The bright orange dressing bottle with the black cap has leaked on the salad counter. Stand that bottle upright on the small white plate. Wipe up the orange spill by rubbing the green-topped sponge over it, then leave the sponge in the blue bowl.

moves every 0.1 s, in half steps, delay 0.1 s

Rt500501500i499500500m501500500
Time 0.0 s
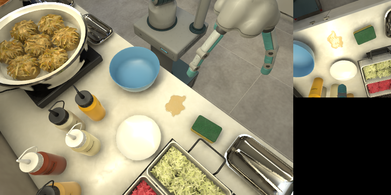C565 R548594326503600498498498400184t500394679i591553679m409553679e524544430

R490502501497504500500t500512500i490494500m510494500
R479504503493508501500
R459506504486516502500t500510499i491495499m509495499
R441508506479524503500t500507499i491495499m509495499
R431510506476526502500t500506500i490494500m510494500
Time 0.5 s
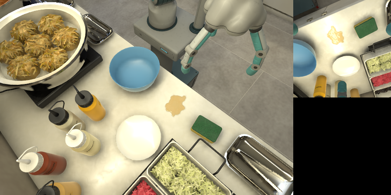C565 R541595326502599490489490401165t500407679i580546679m420546679e521543435

R429512506476528505500t500506500i490494500m510494500
R430512508476528505500t500506500i490494500m510494500
R430512508474528504500t500507500i496498500m504498500
R429512506474528504500t500508500i496498500m504498500
R429512506476528505500t500508500
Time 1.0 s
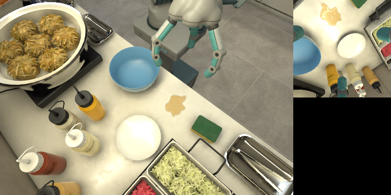C565 R519599327492593465462465414137t500419679i567539679m433539679e513541458

R431512506476528505500t500502501i490494500m510494500
R430512505474528504500t500502500i499499500m501499500
R430514505474528504500t500502500i496498500m504498500
R429512506476530505500i504502500m496502500
R431512506476530505500
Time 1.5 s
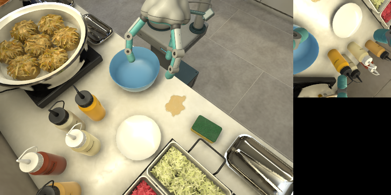C565 R498602328477583449443446438126t500425679i562536679m438536679e511543472

R430514505474528504500
R430514505474528504500
R430514505476528505500
R429514503476528505500
R428516502476530505500
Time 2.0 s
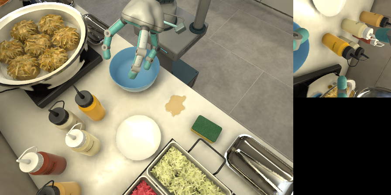C565 R478606329460568439432433470130t500425679i565537679m435537679e512546479

R425524496476530505500
R421534489476526505500
R436538484481518503500
R460538482491510502500
R478526484
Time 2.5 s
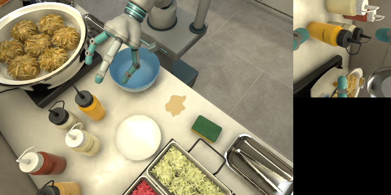C565 R460614326446557438430429496130t500425679i565537679m435537679e516547473

R492512494498500501500
R499500498
hold
hold
hold
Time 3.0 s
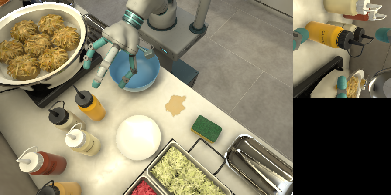C565 R459616325445556438430428496130t500425679i565537679m435537679e516547472

hold
R500496500
hold
hold
R499502498t500502500i499500500m501500500
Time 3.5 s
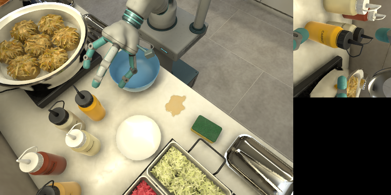C565 R459615325445556438430428496130t500425679i565537679m435537679e516547472

R492512491t500504500i496498500m504498500
R484526485t500512500i486492500m514492500
R475540477t500503500i495497500m505497500
R470552468t500513499i484491498m516491498
R466558463t500497500i505503500m495503500
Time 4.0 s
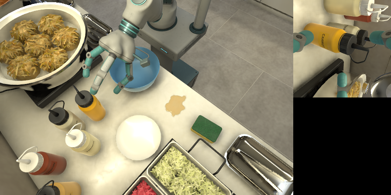C565 R454624319445556438430428496108t500434679i555532679m445532679e515547463

R467556465t500496500i506503500
R470552468
R474544473
R479536479
R486524483
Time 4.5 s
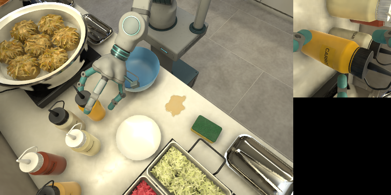C565 R446638311445556438430428496119t500430679i560534679m440535679e512552449

R493512492
hold
hold
hold
Rt500506500i495497500m505497500
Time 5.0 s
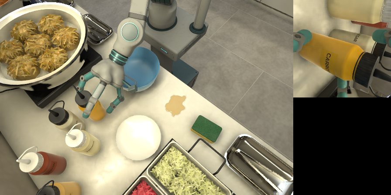C565 R445639310445556438430428496120t500430679i560535679m440535679e511553448

Rt500512500i489494500m510494500
Rt500512500m510494500
Rt500512500i489494500m510494500
Rt500512500i490494500m510494500
Rt500512500i490494500m511494500
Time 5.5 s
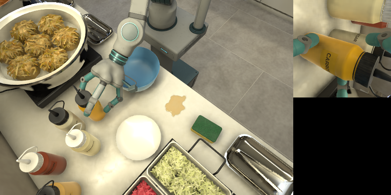C565 R445639310445556438430428496088t500448679i546527679m452528679e511553448

Rt500512500i490494500m500500499
Rt500509500i490494500m498501500
Rt500499499i490494500
Rt500506497i493496497m514492497
Rt500513495i485492493m526485492
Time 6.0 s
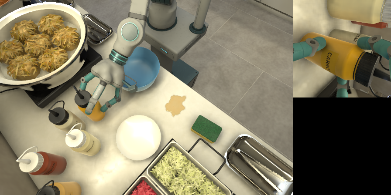C565 R445639310445556438430428496073t500456678i535520679m452527679e511553448

Rt500521493i478488488m531482489
Ri477489489
hold
R500498500t500516494i477491490
R500484500i477492490
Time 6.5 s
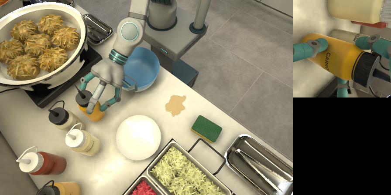C565 R445639310446556438430428496066t500462677i535517677m455527679e511553448

R503464497e502478506
R515438490500496500500i479495492
R533428480500494497500i480498493m530486489
R556444467502492496500
R575470459505490496500
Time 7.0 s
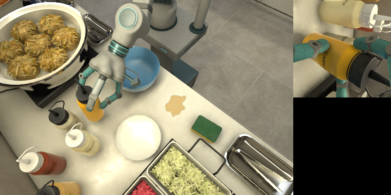C565 R453626306450558436429430493064t500463677i533514676m454525679e512546450

R584486454503488495500i479499492
R583492452503488495500
R583498452503490495500
R584498454503490495500i479500492m531486489
R583502455503488495500
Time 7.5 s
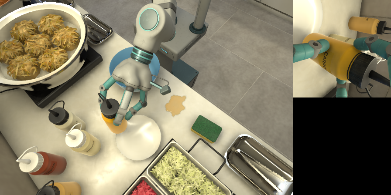C565 R477625292459563434427434483064t500464677i532515676m453525679e514545442

R574504457502490496500
R552514471500492497500
R529518485t500511496
R512512495
R502502499500498500500i479500493
